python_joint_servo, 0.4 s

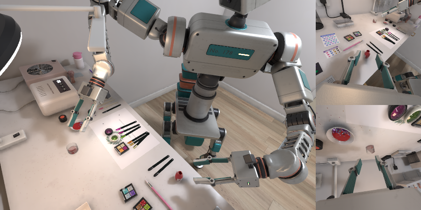R joints 39 114 -61 129 20 -37 113, 500 -629 91, 74 -25 -63, 33 94 1, 50. L joints 71 10 -58 70 -102 72 -76, 638 -133 87, -8 -86 -50, -100 9 0, 56. Torso joints 189. Camera 923 -325 633, -75 3 -66, -7 99 11
right.servo_j([0.672, 1.987, -1.073, 2.247, 0.355, -0.645, 1.970])
right.gripper.move(0.050)
left.servo_j([1.241, 0.167, -1.009, 1.215, -1.772, 1.255, -1.325])
left.gripper.move(0.056)
torso.move(0.189)

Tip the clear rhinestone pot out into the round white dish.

right.servo_j([0.612, 1.866, -0.920, 2.336, 0.723, -1.202, 2.191])
right.gripper.move(0.042)
left.servo_j([1.238, 0.165, -1.010, 1.208, -1.769, 1.254, -1.331])
torso.move(0.190)
